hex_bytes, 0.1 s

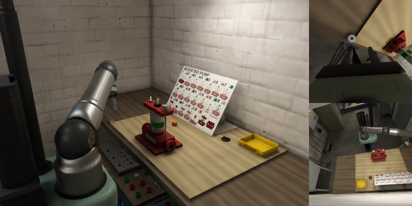R -248 514 1256, 25 84 -48, 91 -38 -19, 48. Base. Camera 597, 0 35 94, 100 1 0

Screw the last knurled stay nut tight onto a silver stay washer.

8067F58087E47F57F7906800800800
